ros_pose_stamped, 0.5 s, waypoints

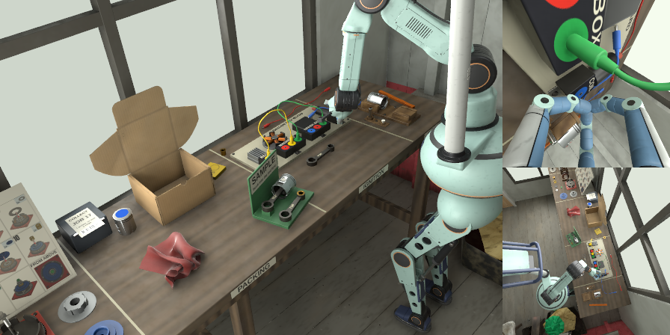R 446 37 57, 56 -55 -62, 44 -43 79, 0, tips 0 -1 127, 3 10 132, -10 6 133. Base. Camera -496 1326 947, 62 -53 -58, -70 -70 -11
pose: {position: {x: 0.4457, y: 0.0371, z: 0.0569}, orientation: {x: 0.830, y: 0.347, z: 0.167, w: 0.404}}
gripper: {position: 0.0000}
thumb: {thumb_x: 0.0000, thumb_y: -0.0011, thumb_z: 0.1266}
index: {index_x: 0.0033, index_y: 0.0102, index_z: 0.1317}
middle: {middle_x: -0.0100, middle_y: 0.0062, middle_z: 0.1327}
base: {forward: 0.0000, left: 0.0000, turn_left: 0.000}

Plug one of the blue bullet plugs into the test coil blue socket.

pose: {position: {x: 0.4513, y: 0.0317, z: 0.0662}, orientation: {x: 0.768, y: 0.462, z: 0.151, w: 0.418}}
gripper: {position: 0.0309}
thumb: {thumb_x: 0.0000, thumb_y: -0.0265, thumb_z: 0.1326}
index: {index_x: 0.0192, index_y: 0.0151, index_z: 0.1326}
middle: {middle_x: -0.0182, middle_y: 0.0099, middle_z: 0.1329}
base: {forward: 0.0000, left: -0.0001, turn_left: 0.000}
